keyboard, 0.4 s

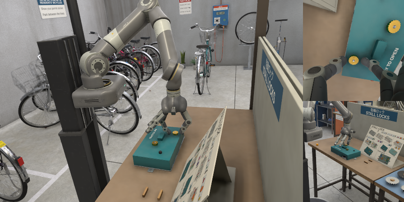R 59 519 889, -2 100 0, -98 -2 17, 35, tips 0 -29 175, 30 124 158, 0 29 179, -30 124 157. Base. Camera 599, -4 38 93, 99 10 0

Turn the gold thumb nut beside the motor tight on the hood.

> f3 x10 thumb 0 5 1 middle 0 -6 0 ring 0 0 -1
